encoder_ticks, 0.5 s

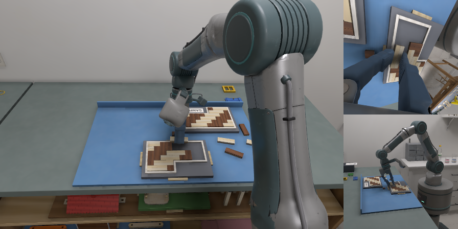R joints 0 26 101 7 72 -74, 489 29 54, -32 11 -94, -89 31 34, 18. Torso joints 29. Base. Camera -37 245 597, 75 -26 -61, -30 -95 4
2046,2342,3200,2125,2862,1210,18,29,0,0,2048

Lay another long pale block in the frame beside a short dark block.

2038,2317,3252,2110,2845,1172,17,29,0,0,2048
